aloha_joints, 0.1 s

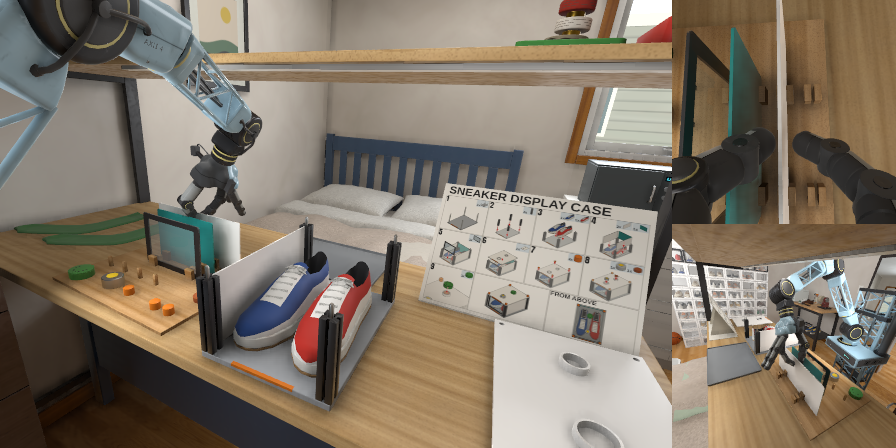R joints 10 31 41 89 11 63 14, 670 354 145, -16 47 -87, 98 15 -10, 13, tips 0 -19 176, 30 124 157, 0 17 178, -30 125 157. Torso joints 271. Base. Camera 240 -482 421, 73 61 -31, 65 -76 6
[0.168, 0.540, 0.713, 1.560, 0.198, 1.094, 0.246, 0.09, 0.000, -0.019, 0.176, 0.030, 0.124, 0.157, 0.000, 0.017, 0.178, -0.030, 0.125, 0.157, 0.271, 0.000, 0.000, 0.000]

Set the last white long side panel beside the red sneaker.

[0.168, 0.539, 0.713, 1.561, 0.198, 1.094, 0.246, 0.06, 0.000, -0.016, 0.176, 0.030, 0.125, 0.158, 0.000, 0.013, 0.178, -0.030, 0.125, 0.157, 0.271, 0.000, 0.000, 0.000]
